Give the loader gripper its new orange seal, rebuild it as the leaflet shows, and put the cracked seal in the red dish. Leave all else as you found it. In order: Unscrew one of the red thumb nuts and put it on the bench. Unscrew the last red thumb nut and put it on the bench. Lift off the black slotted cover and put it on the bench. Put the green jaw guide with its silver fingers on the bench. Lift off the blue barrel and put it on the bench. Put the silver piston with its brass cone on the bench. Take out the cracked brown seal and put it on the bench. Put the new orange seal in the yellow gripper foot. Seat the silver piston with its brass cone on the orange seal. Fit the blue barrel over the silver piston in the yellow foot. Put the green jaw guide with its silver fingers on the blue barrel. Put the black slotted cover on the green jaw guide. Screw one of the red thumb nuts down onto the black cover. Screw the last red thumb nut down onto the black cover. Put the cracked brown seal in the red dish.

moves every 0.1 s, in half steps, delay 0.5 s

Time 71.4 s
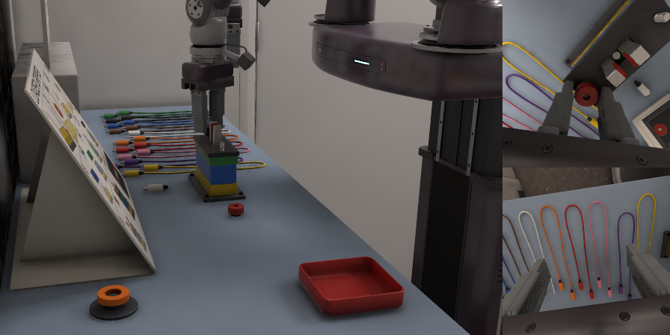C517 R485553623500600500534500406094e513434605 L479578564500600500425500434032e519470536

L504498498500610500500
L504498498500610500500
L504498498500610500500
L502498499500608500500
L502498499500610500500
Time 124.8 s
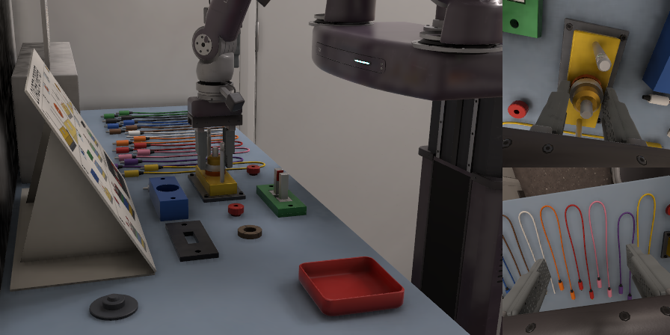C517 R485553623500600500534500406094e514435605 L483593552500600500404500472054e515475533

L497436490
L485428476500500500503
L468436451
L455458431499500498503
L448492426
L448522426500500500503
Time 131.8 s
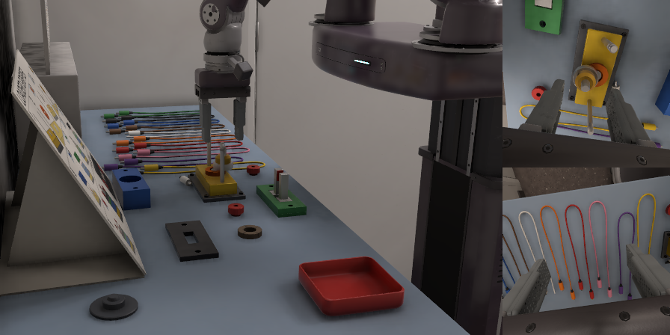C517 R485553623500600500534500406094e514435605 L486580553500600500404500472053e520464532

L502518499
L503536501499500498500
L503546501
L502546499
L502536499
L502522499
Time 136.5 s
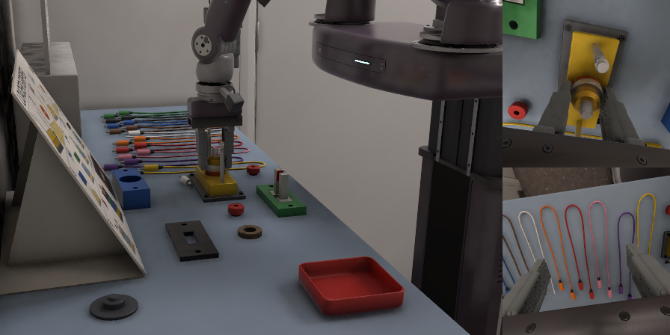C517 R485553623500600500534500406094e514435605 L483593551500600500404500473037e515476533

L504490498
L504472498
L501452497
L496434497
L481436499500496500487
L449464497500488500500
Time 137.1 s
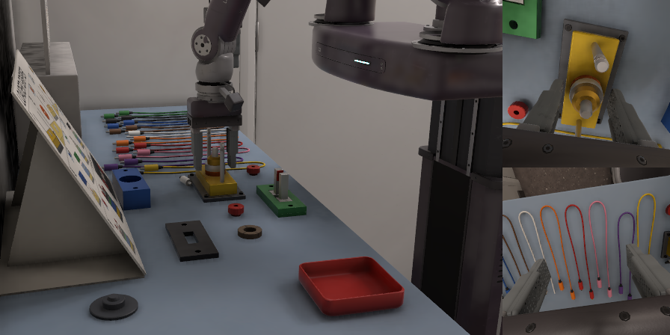C517 R485553623500600500534500406094e514435605 L483593551501600500404500473055e515476533

L430496500501480497488
L440522511505478488500
L457540521509478482489
L475552525510478481500
L487558523510482484500
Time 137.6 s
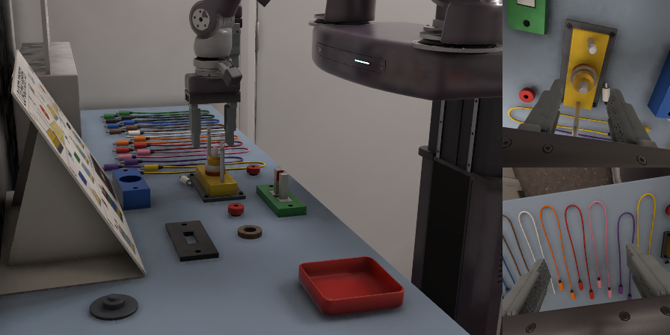C517 R485553623500600500534500406094e514435605 L481580551500600500404500472043e517466530

L499554516505490493500
L505542509
L505522502
hold
hold
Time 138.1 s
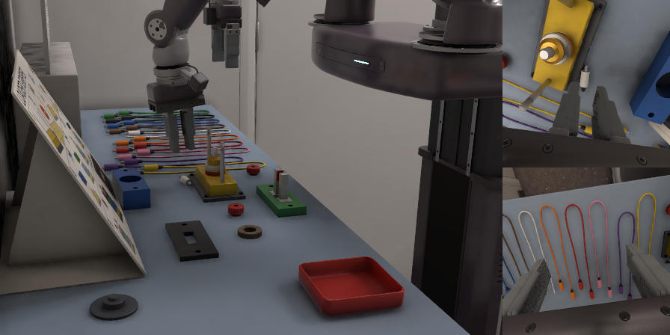C517 R484553623500600500534500406094e514435605 L467587555512599506412513454020e508483529

hold
L504512500
L507524501
L509522500
L507516501
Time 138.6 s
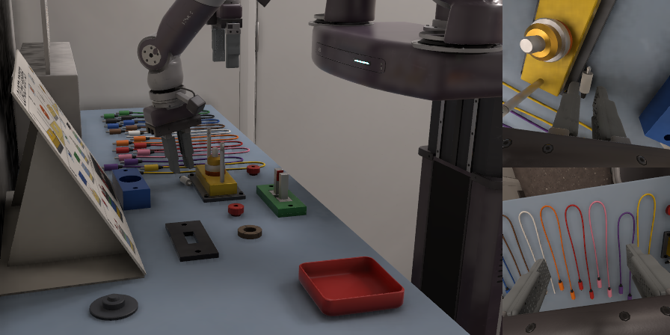C517 R485553623500600500534500406094e515435605 L467596557515599508415517451020e506493530

L506514499
L504510500
hold
hold
hold
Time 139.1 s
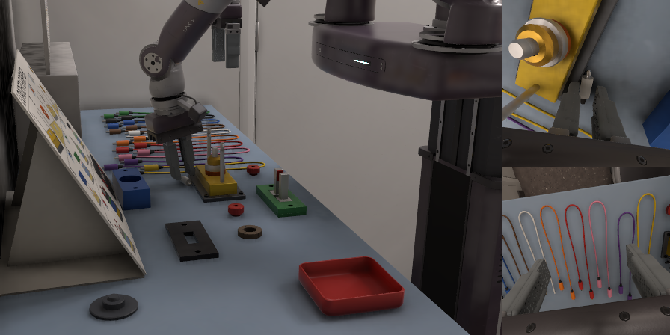C517 R485553623500600500534500406094e514435605 L467600557515599508415517451020e506496530

L502500499505500493500
L502498499509500486500
L501496497508498489500
hold
L504498498500500500500
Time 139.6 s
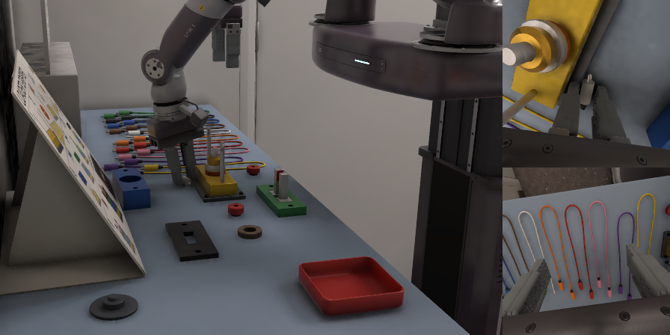C517 R485553623500600500534500406094e514435605 L468602557515599508415517451019e506498530

hold
hold
L502498499500500500493
hold
hold
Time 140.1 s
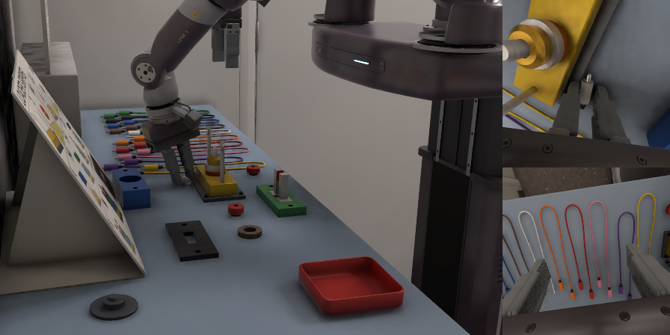C517 R484553623500600500534500406094e514435605 L468601557522597513416525451020e504501528

hold
hold
hold
L495496494501506502500
L487494489500514504500
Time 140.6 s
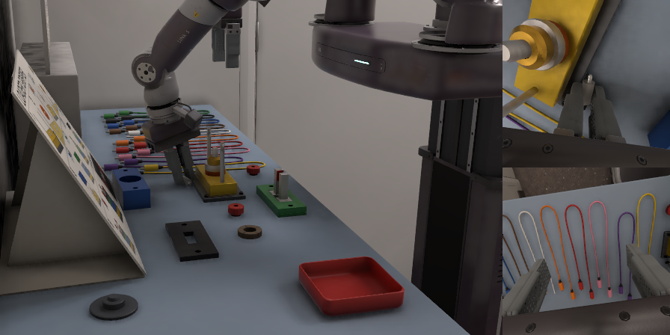C517 R485553623500600500534500406094e514435605 L468602557522597512416525451013e504501528

L483496484497530511500
L482498482494548514500
L483496484496558513500
L485496485499560512500
L491498487503560510500
L494498489504562507500
L494498489503560505500
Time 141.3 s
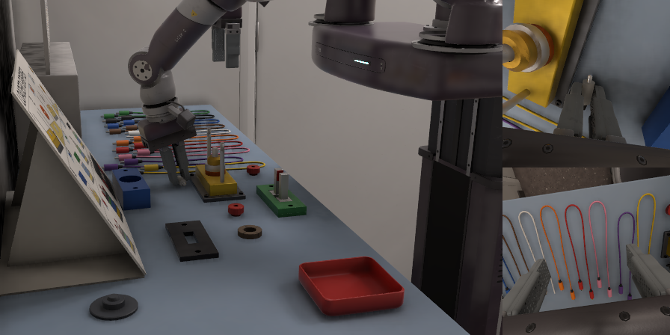C517 R485553623500600500534500406094e514435605 L465601555519598509410521462013e504502528

L494498489503560505500
L494498489504560507500
L494498489504560507500
L494498489503560505500
L494498489503562505500
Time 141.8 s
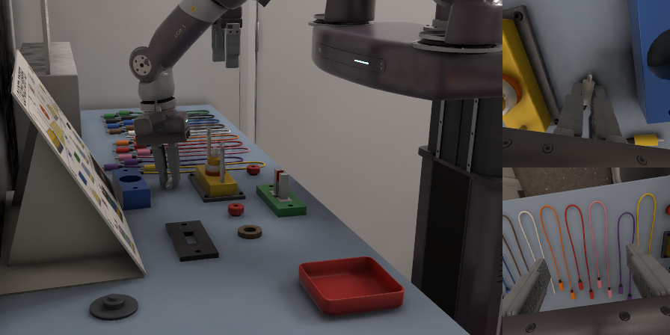C517 R485553623500600500534500406094e514435605 L461601552512599501402512516013e505501529

L494498489504560507500
L494498489504560507500
L494496489503554505500
L495496491502544504500
L499500494501526502500
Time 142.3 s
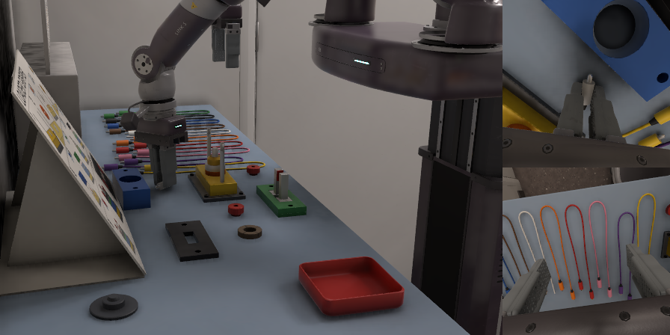C517 R485553623500600500534500406094e514435605 L459601549506600498426506567013e505499528

L501502497
L502502499
hold
hold
hold
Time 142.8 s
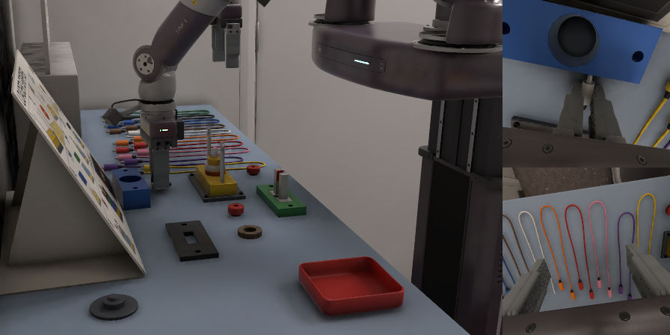C517 R485553623500600500534500406094e514435605 L457601547501600499469501595013e505497527

hold
L504498500500502500505
hold
L502498499
hold
hold
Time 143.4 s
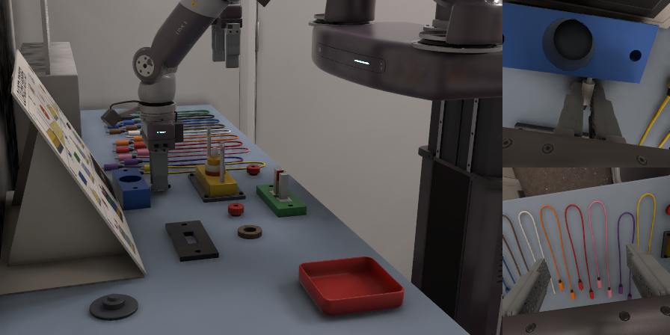C517 R485553623500600500534500406094e514435605 L457602547500600500473501596013e505497527

hold
L504482498500500500505
L504462498500500500511
L498442496
L496432493500494500505
L493448490500468500500
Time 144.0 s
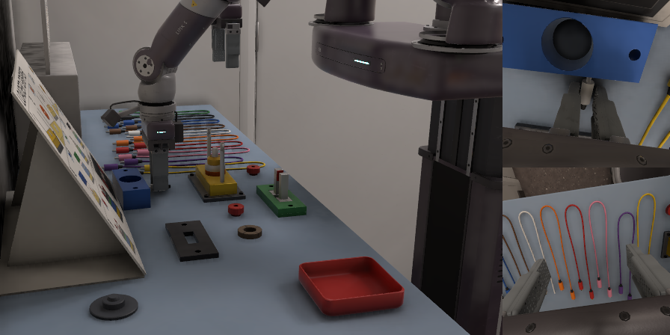C517 R485553623500600500534500406094e514435605 L457602547500600499473501596018e505497527

L490474489500442500504
L486490487500428500500
L485496485500424500504
L483498484500424500500
L483498484500424500504
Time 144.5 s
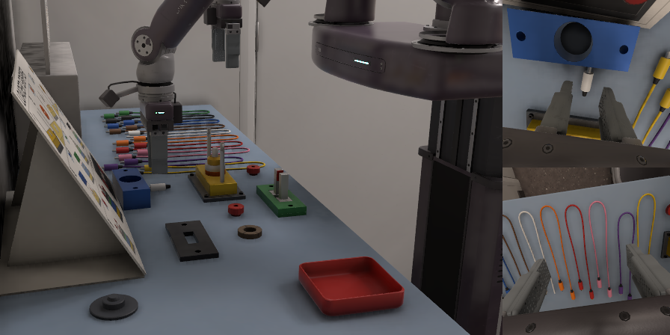C517 R485553623500600500534500406094e514435605 L456591546500600500472500596034e505488526

L482498482501424502500
L484500482501424502505
L483500484500424500500
L483500484498424501500
L485500485498434501500
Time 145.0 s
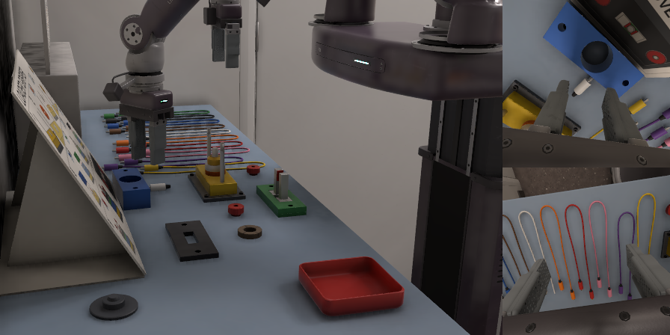C517 R485553623500600500534500406094e514435605 L452588543501600500420500560042e504488523

L489500488500448500500
L494498492501470502500
L500498496501490502503
hold
L504498498500500500500
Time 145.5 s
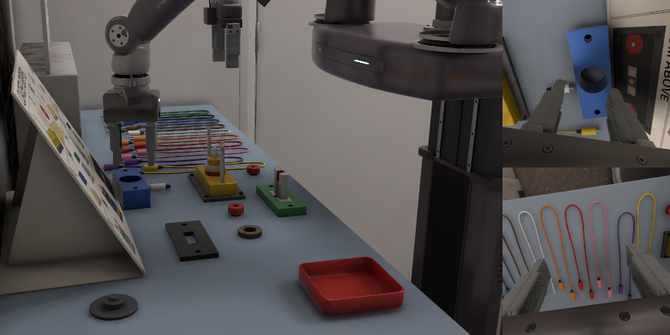C517 R485553623500600500534500406094e515435605 L446588538500600500400500492051e502492521

hold
hold
hold
hold
L504516500
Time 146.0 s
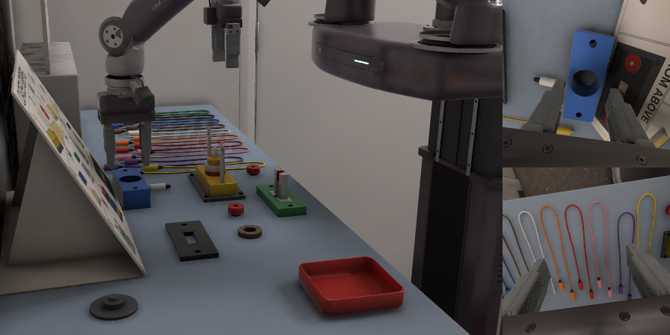C517 R485553623500600500534500406094e514435605 L444588537500600500405500467051e501493519

L506532499
L504532500
L502524499
L502518499
L502516499
hold
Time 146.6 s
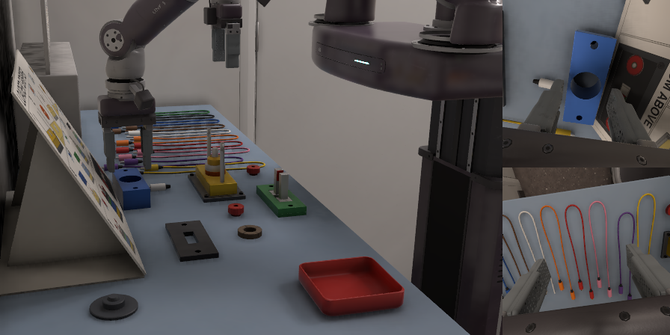C517 R485553623500600500534500406094e514435605 L445591537500600500406500467054e501495520

L502502499
hold
L504500498500500500488
hold
hold
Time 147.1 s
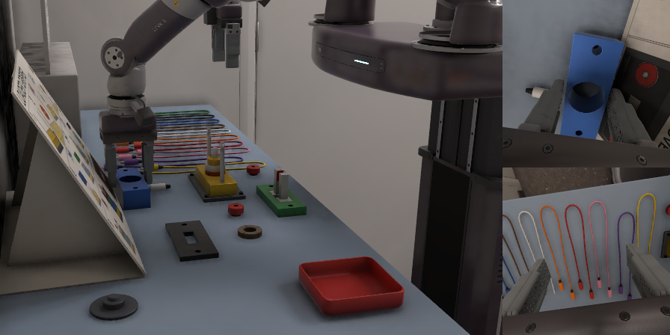C517 R485553623500600500534500406094e515435605 L445597537500600500406500467054e501501520

hold
L502500499500500500493
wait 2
L504478498
L506454499
L520430508
L543420513500502500500
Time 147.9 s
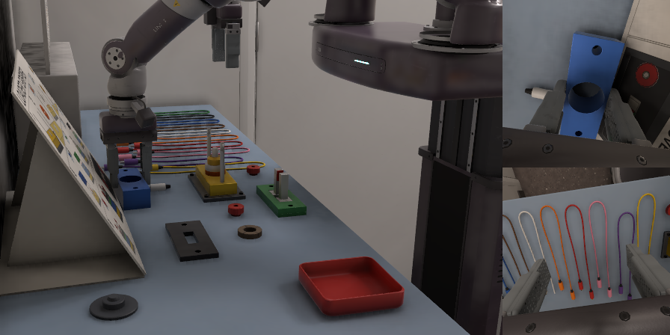C517 R485553623500600500534500406094e514435605 L445597537500600500406500467048e501501520

L566424522500504500500
L583432529499504498500
L591438531499504498500
L591440531501504497500
L590440530501504497500
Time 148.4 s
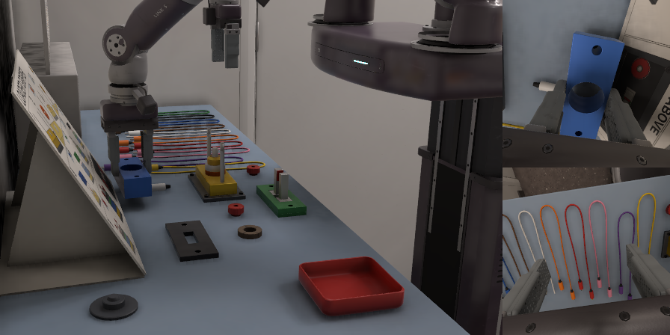C517 R484553623500600500534500406094e515435605 L446590537500600500406500467048e502492520

L585442528499504498500
L571456524
L555476519499502498500
L531502511
L511520503
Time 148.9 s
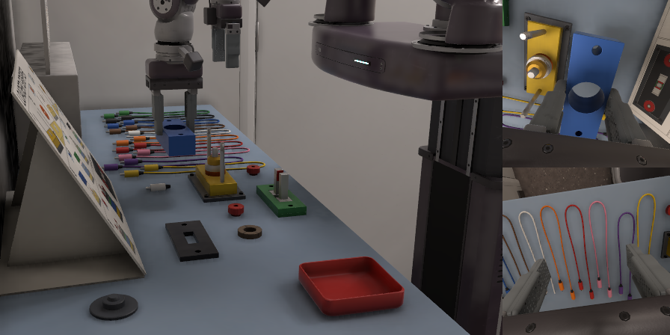C517 R485553623500600500534500406094e514435605 L467573545499600500405499470048e514466524

L502524499
L502518499
L502512499
L504510500
L504504498
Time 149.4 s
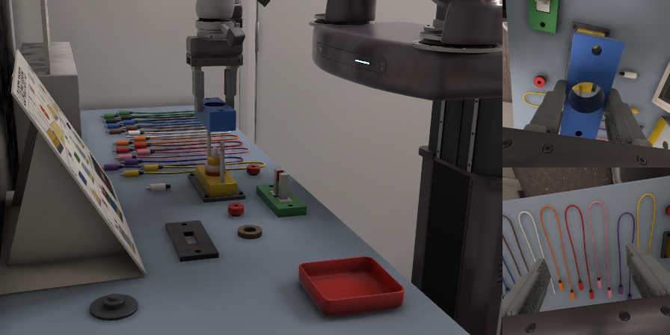C517 R485553623500600500534500406094e514435605 L483565551500600500404500472048e524456527

hold
hold
hold
L502500499
L502504499
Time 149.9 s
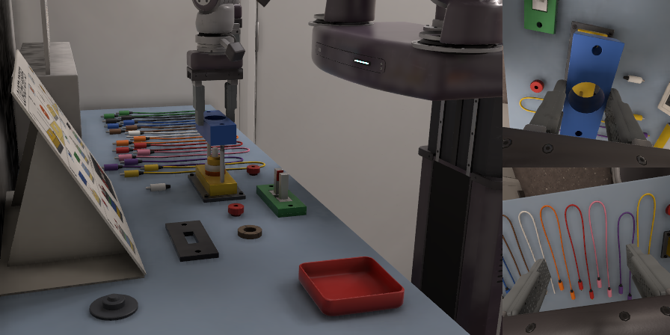C517 R485553623500600500534500406094e514435605 L483571551500600500404500472048e522460529

L503508501
L503508501
L504506498
L504504498
hold
hold
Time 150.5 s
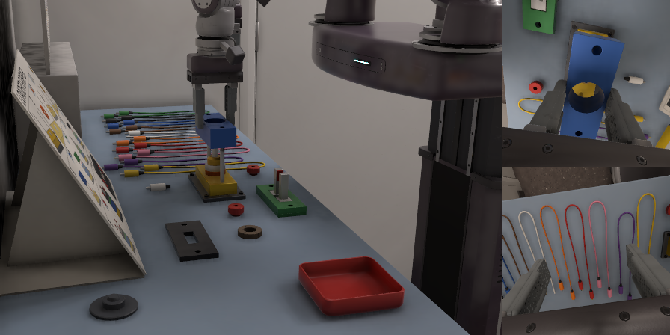C517 R485553623500600500534500406094e514435605 L483573551500600500404500472048e521461529

hold
L502512499
L502528499
L502536499
L502532499
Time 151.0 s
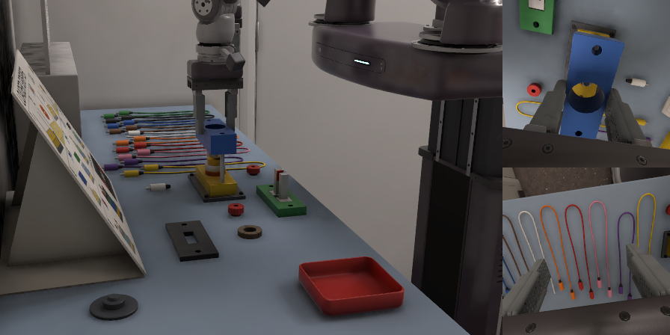C517 R485553623500600500534500406094e514435605 L483575551500600500404500472048e520463529

L504526498
L504520498
L502518499
L502518499
L502514499
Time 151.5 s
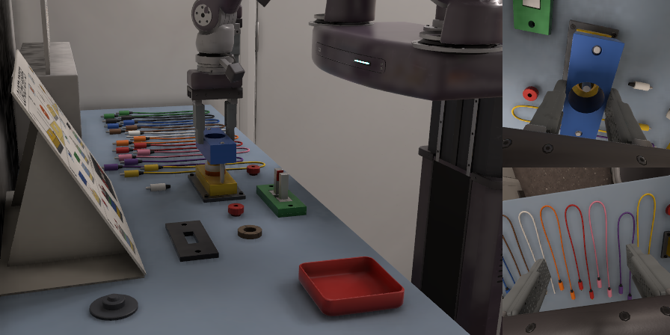C517 R485553623500600500534500406094e514435605 L483581551500600500404500472048e519467530

L502510499
hold
L502502499
hold
hold
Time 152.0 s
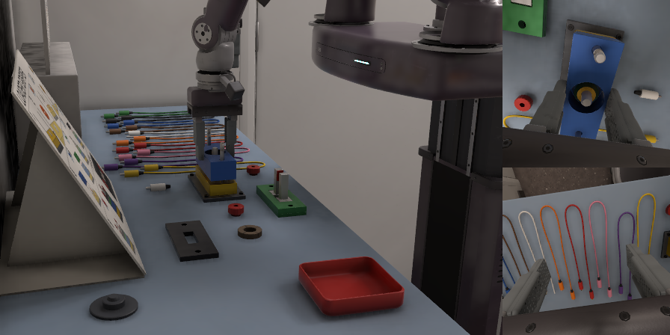C517 R485553623500600500534500406094e514435605 L483588551500600500404500472048e517472532

L502496499
hold
hold
hold
hold
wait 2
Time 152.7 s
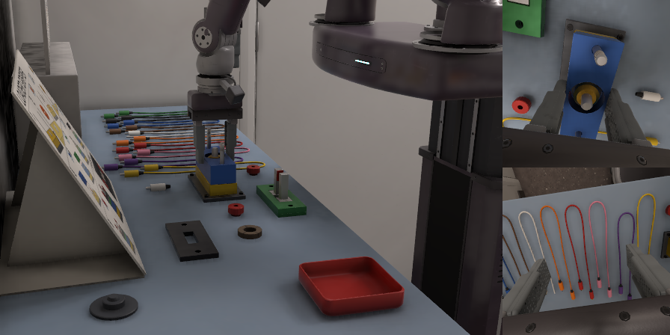C517 R485553623500600500534500406094e514435605 L483589551500600500404500472048e516473532

hold
L502498499500500500516
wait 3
L504494498
L504478498
L504456498
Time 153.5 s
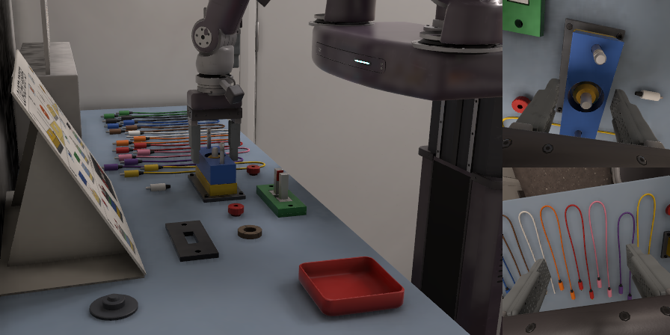C517 R485553623500600500534500406094e514435605 L483589551500600500404500472064e516473532

L506434495
L517428489
L543450471
L569476455500500500503
L586498444
L592514438
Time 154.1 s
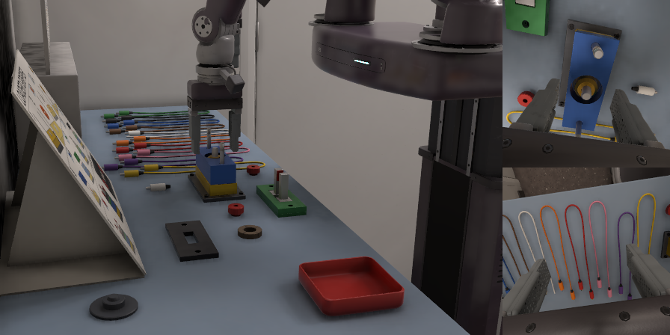C517 R485553623500600500534500406094e514435605 L483583551500600500404500472064e518469531

L590532439
L580542447
L555540462501500497500
L534534478
L515520490
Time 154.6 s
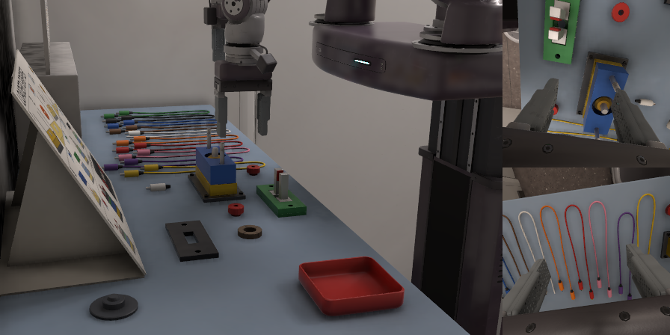C517 R485553623500600500534500406094e514435605 L498575541499600500404499472067e526455525

hold
hold
L502500499
L501516497
L501532497
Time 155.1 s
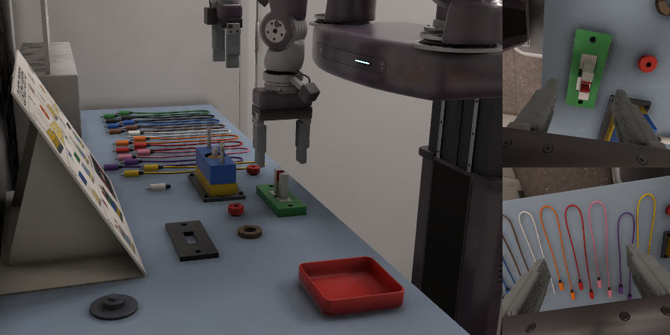C517 R485553623500600500534500406094e514435605 L513584531500600500404500472067e527458523

L502544499
Re498500501 L502550499e490548507
Re496500502 L502548499e494548505
L502540499
L502530499
L502520499
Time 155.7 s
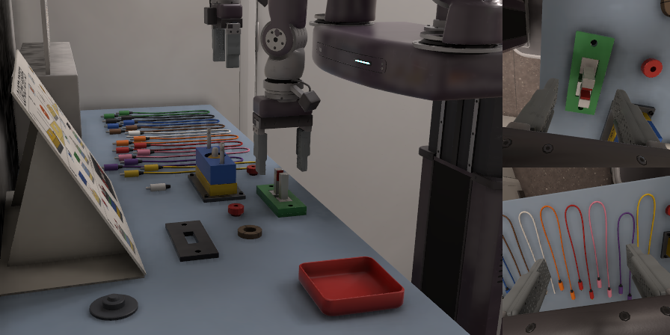C517 R485553623500600500534500406094e514435605 L513588531500600500404500472067e525462524

L502508499
hold
hold
L502500499500500500480
hold
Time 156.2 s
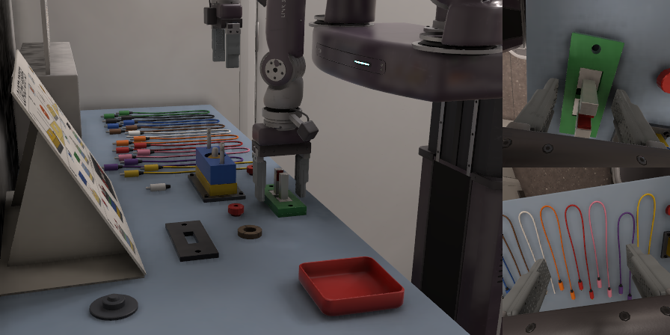C517 R485553623500600500534500406094e514435605 L513600531500600500404500472067e523474526

hold
L502498499
hold
L502498499500502500493
L502498499500502500504
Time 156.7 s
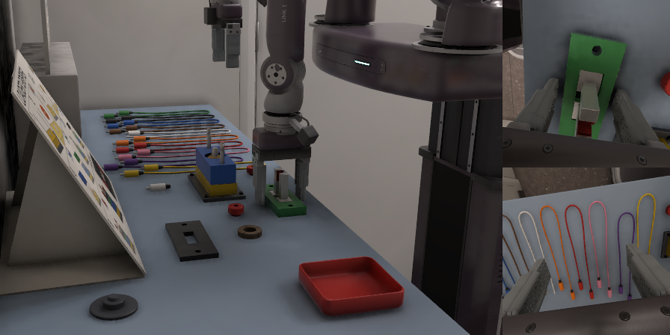C517 R485553623500600500534500406094e514435605 L513602531500600500404500472065e523475526

hold
hold
hold
hold
L500478500
L493458504
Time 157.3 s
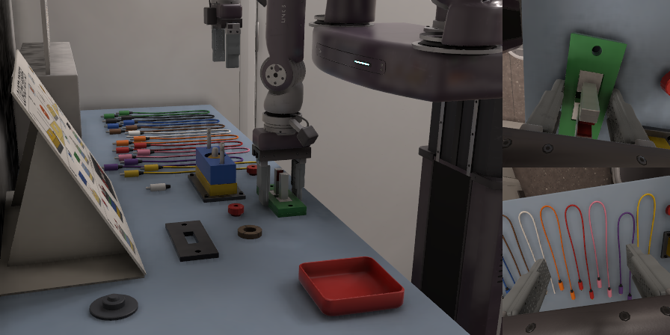C517 R485553623500600500534500406094e514435605 L513602531500600500404500473052e522475526

L476438515e517448493
L459422526e520444492
L450416533
L447418537
L445422538501498502500
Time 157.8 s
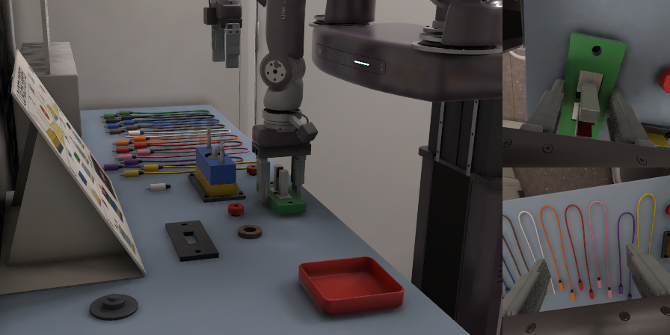C517 R485553623500600500534500406094e514435605 L513599531500600500404500473052e523474526

L442426540
L435444543
L429462546
L442480540
L460496528
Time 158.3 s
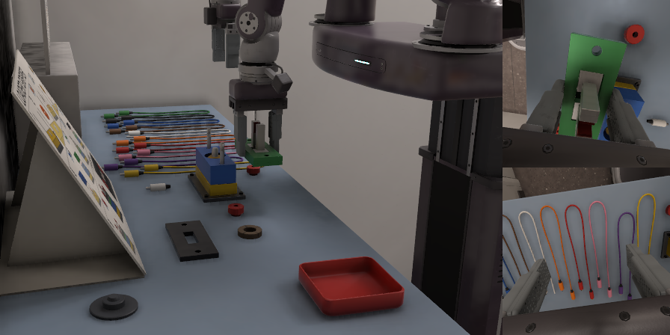C517 R485553623500600500534500406094e514435605 L501579539501600500404501473052e527460524

L481514512
L496522502
L504522498
L504516498
L502512499
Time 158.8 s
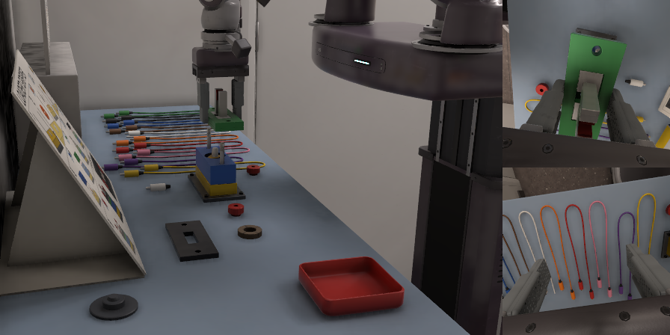C517 R484553623500600500534500406094e514435605 L485569550501600500404501472052e525458526

L502510499
hold
L504500498
hold
hold
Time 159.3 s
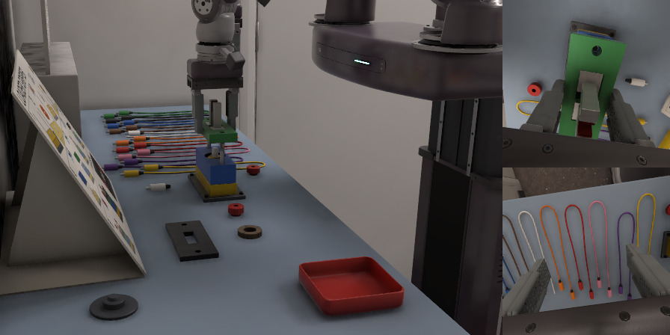C517 R485553623500600500534500406094e514435605 L483575551500600501404500472052e522463528

L504500498
L504504498
L502506499
L502508499
L502506499
L504504498
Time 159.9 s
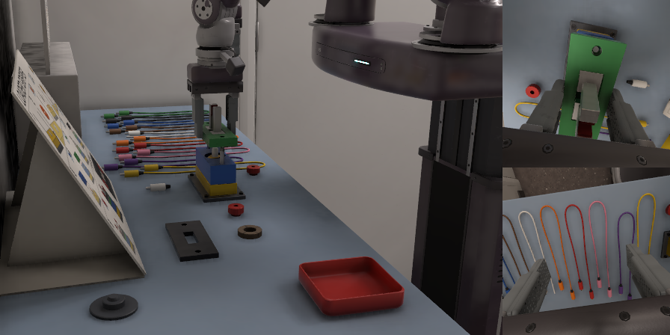C517 R485553623500600500534500406094e514435605 L483577551500600501404500472052e521465529

hold
hold
hold
L502498499
L502494499
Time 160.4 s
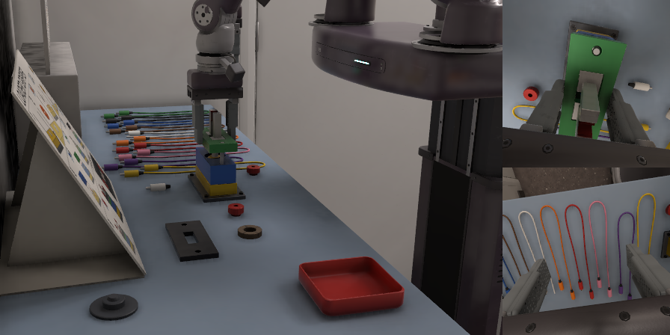C517 R485553623500600500534500406094e514435605 L483579551500600500404500472052e520467529

hold
hold
L503498501
L503500501
L504500498
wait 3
L502512499
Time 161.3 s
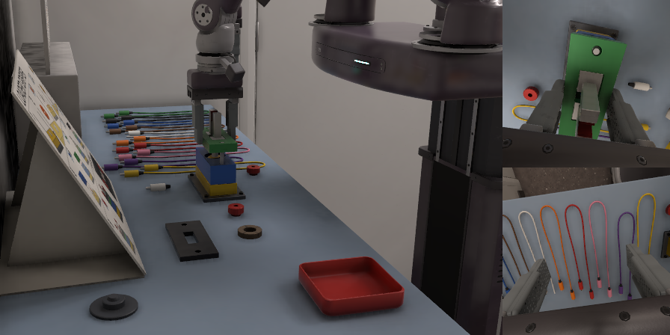C517 R485553623500600500534500406094e514435605 L483580551500600501404500472052e520467529

L502526499
L502526499
L502516499
hold
L504500498
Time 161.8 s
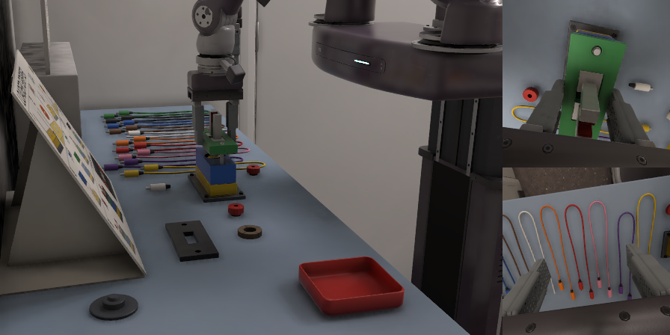C517 R485553623500600500534500406094e514435605 L483580551500600501404500472052e520467529

hold
hold
L502496499
hold
hold
